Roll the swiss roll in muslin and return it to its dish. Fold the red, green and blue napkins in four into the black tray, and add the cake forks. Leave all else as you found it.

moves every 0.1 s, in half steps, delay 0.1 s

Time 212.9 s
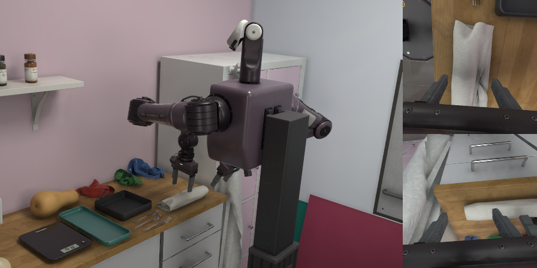C516 R527689697462587532436500423080e629619703 L488693691493600506424491564079e450598633

L507500500500500500500
hold
hold
hold
hold
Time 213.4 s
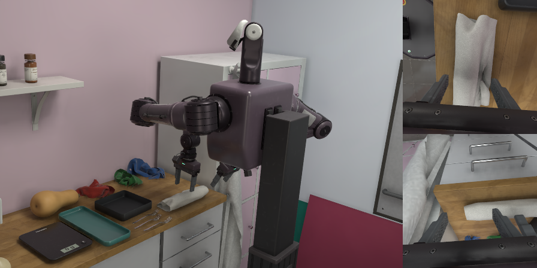C516 R527689697462587532436500423080e629619703 L489694691493600506424491564076e451599634

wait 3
L498498497
L497498495
hold
hold
L500500497500500500497
L503502498499500498500
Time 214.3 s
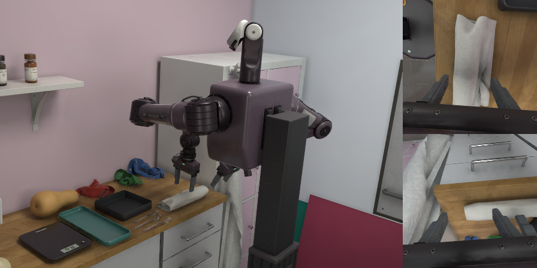C516 R527689697462587532436500423080e629619703 L489693691493600506424491564076e450599633

L506504498497500495500
L508508501495500493497
L508510501494500492500
L507512500495500493497
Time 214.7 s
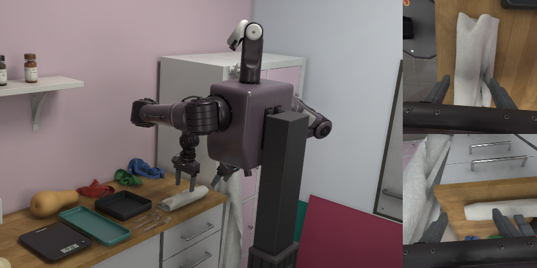C516 R527689697462587532436500423080e629619703 L490695691496600504423495564070e451600634

L507514500497500495500
L503514498
L500514497
L500516497
